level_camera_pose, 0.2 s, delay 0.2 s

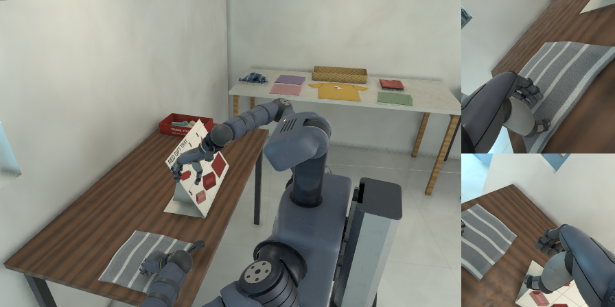R -163 653 947, -12 99 2, -98 -12 15, 52, tips 15 13 124, 21 80 126, 4 80 125, -12 81 122, -28 83 109. L -253 898 745, -16 98 13, 74 21 -64, 35, tips 15 -20 124, 21 -70 125, 4 -70 125, -13 -71 122, -28 -73 110. Base. Camera 1703, -1 50 87, 100 1 0
R459663487488599502402488515052t500500500i500500500m500500500r500500500l500500500 L437725436484598513574521436035t500500500i500500500m500500500r500500500l500500500 B500500500

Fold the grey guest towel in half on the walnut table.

R442675487492600501401492506052i500500499m500500501 L433718436487599511575517436042t501502500i500495500m500495500r500496500l500496500
